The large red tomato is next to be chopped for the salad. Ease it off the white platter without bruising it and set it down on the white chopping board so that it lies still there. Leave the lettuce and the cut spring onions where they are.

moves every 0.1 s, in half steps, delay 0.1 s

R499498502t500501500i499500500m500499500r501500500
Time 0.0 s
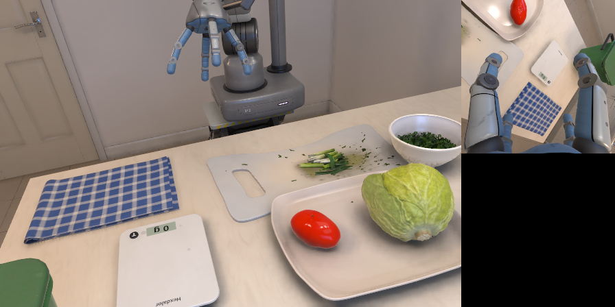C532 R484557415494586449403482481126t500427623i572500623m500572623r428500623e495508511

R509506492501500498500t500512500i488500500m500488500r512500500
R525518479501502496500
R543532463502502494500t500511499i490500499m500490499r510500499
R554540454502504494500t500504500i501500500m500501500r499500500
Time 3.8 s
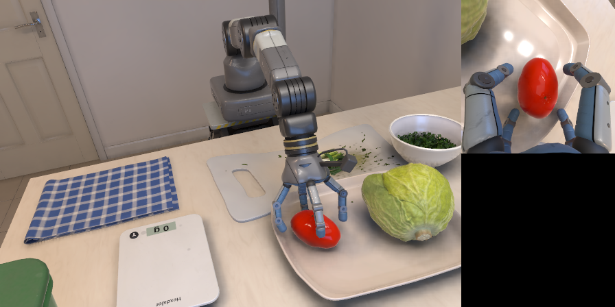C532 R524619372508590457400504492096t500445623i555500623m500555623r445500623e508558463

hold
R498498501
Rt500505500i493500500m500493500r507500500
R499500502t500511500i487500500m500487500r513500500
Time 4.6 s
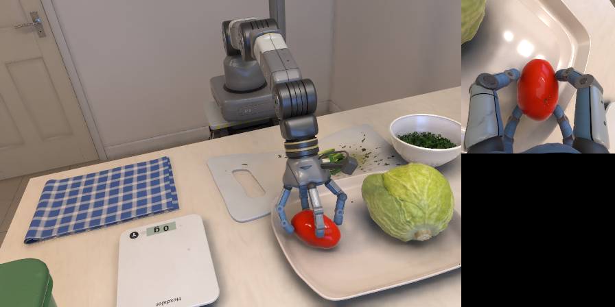C532 R525620371507590457400504492072t500457623i541500623m500542623r458500623e508560463

Rt500511500i488500500m500495500r502500500
Rt500512500i500500499m500500499r500500499
Rt500509500i500500499m500500499r500500499
Rt500504499i492500498m500492499r508500499
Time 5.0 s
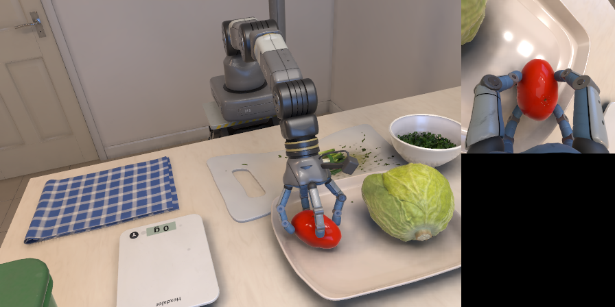C532 R525620371508590456400504492069t500461624i541500624m500542623r458500623e508560463

Rt500505498i489500498m500488499r511500499
hold
R497494503
R497486503t500505499
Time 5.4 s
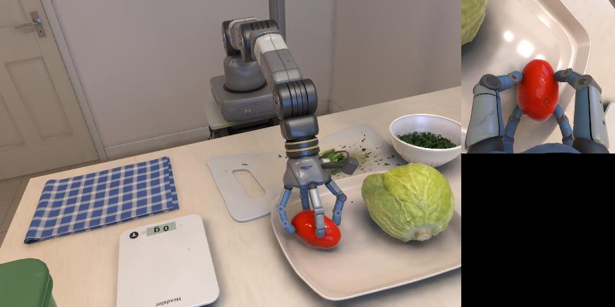C532 R525620371508590457400504491068t500460623i540500623m500542623r459500623e508560463

R496474505
R497462510
R495454515
R494450521
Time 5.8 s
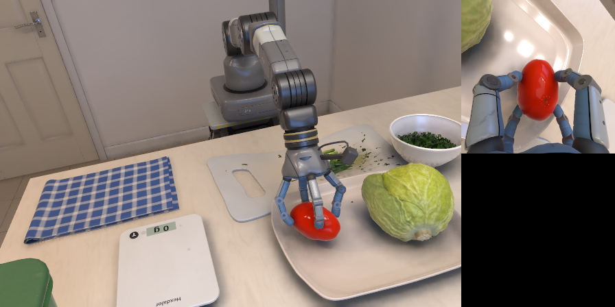C532 R524614372508590457400504492068t500460623i540500623m500542623r459500623e508556464

R491450529
R492456533
R493472523
hold
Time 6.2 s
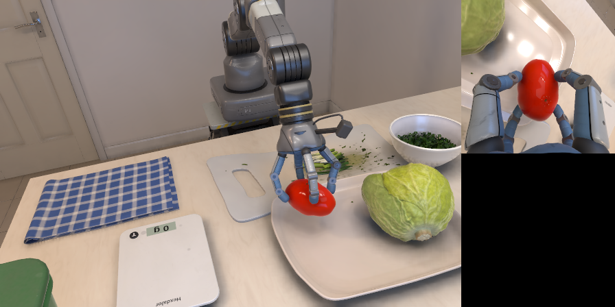C532 R523605378508590456400504491068t500460623i540500623m500542623r459500623e507543469

hold
R499498502
hold
R498496506
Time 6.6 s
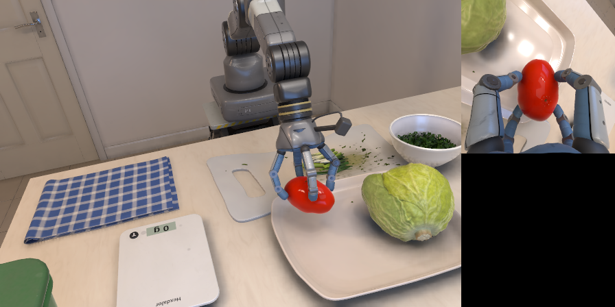C532 R523605378508590457400504492068t500460623i540500623m500542623r459500623e507542469

R494496519
R488494538502500501500
R484490558
R482490572502502501500
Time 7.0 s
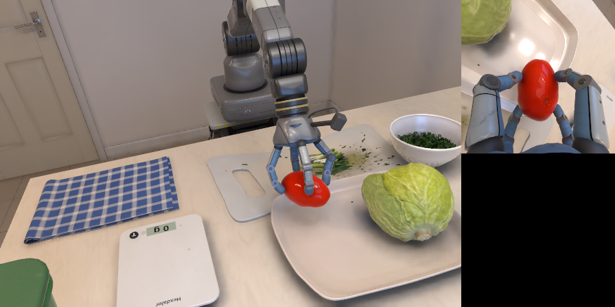C532 R522605384507590457400504492068t500460623i540500623m500542623r459500623e507537472

R479492583504502501500
R476496593506502500500
R477498595506502500500
R478502592506502502500
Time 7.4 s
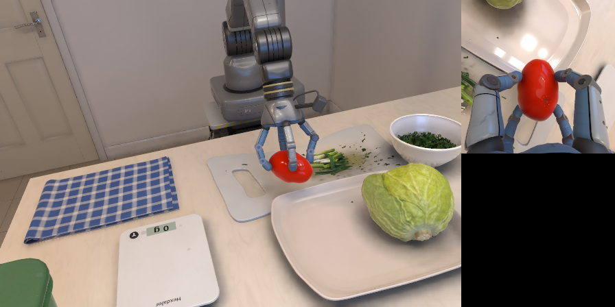C532 R517604402507591459400504493068t500460623i540500623m500542623r459500623e504523484

R479508583506502502500
R481514576
R484522564504502499500
R486530552
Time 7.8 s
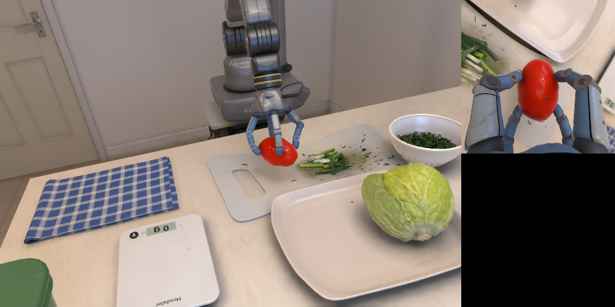C532 R513607420505592462400503494068t500460623i540500623m500542623r459500623e502514495

R489536536
R493536523
R496534513502502501500
R498528508
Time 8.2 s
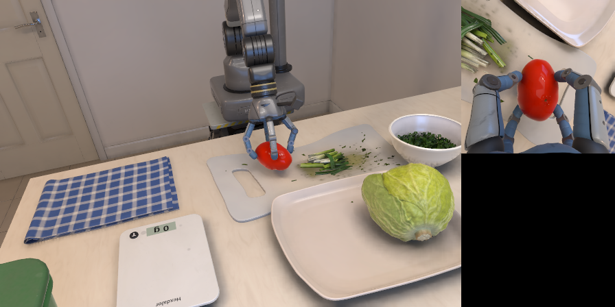C532 R511615427505593463400504495068t500460623i540500623m500542623r459500623e502514496

R499520504500500500500
R497512503
R497506503
hold
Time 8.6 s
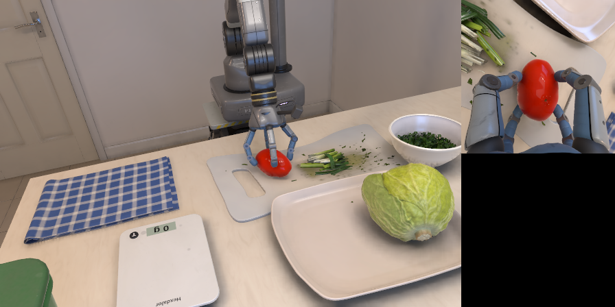C532 R511620427505593463400503496068t500460623i540500623m500542623r459500623e502516493

hold
R499496502
R499494502t500501500i495500500m500494500r505500500
R499490504t500492501i506500501m500505501r494500501
R498486506t500484500i516500500m500514500r485500500
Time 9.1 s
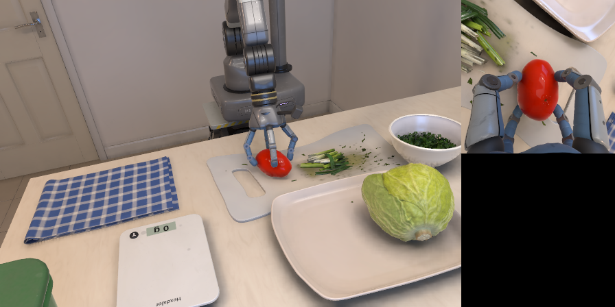C532 R511620428505593463400503496069t500459623i540500623m500542624r458500624e502516493

R497480510t500484499i517500499m500516499r484500499
R496472513t500489499i513500499r487500499
R497462518m500506499r494500499
R496454520
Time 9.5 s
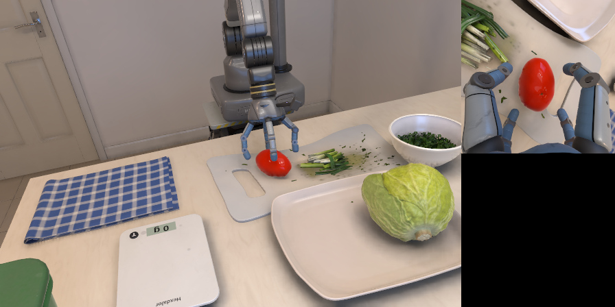C532 R510615430505593463400503496100t500443623i556500623m500556623r443500623e502514497

R495442524
R496434526
R496428528
R496426528
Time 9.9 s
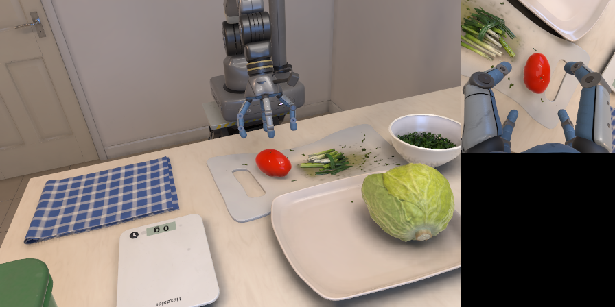C532 R510602435505593463400503496102t500442623i557500623m500557623r442500623e500509508

R495434524
R497444518
R497468510
R499490504
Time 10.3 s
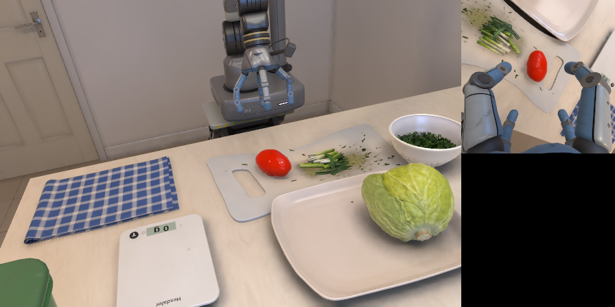C532 R509589439505593463400503496102t500442623i557500623m500557623r442500623e499506520

hold
hold
hold
R498498501
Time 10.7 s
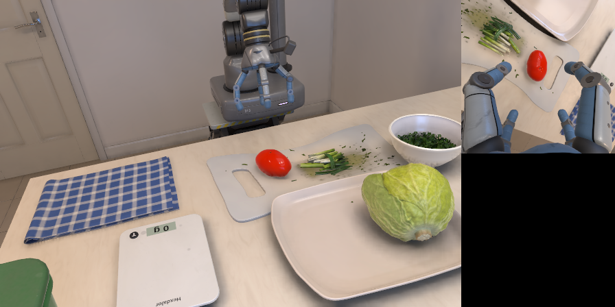C532 R509589439505593463400503496102t500442623i557500623m500557623r442500623e499506521

hold
hold
hold
hold
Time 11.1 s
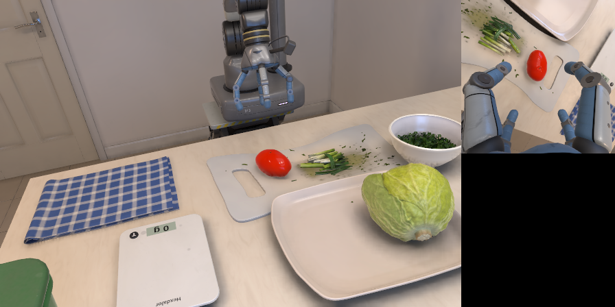C532 R509589440505593463400503496102t500442623i557500623m500557623r442500623e499506521

hold
hold
hold
hold
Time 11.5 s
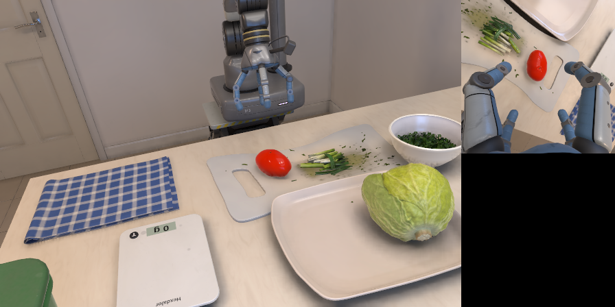C532 R509589440505593463400503496102t500442623i557500623m500557623r442500623e499506521

done
